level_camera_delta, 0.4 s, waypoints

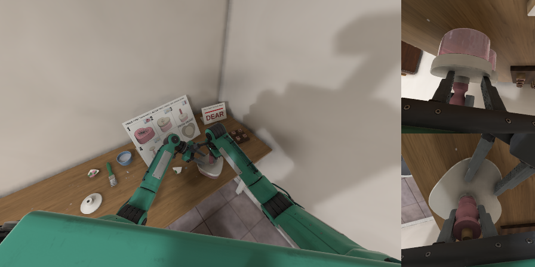R 68 669 426, 0 100 0, -47 0 88, 33. L 12 700 440, 78 62 -11, 14 -1 99, 46. Base. Camera 781, 0 74 67, 100 0 0

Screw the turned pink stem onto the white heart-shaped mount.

R500501501500500500527 L499504499501500503500 B500500500
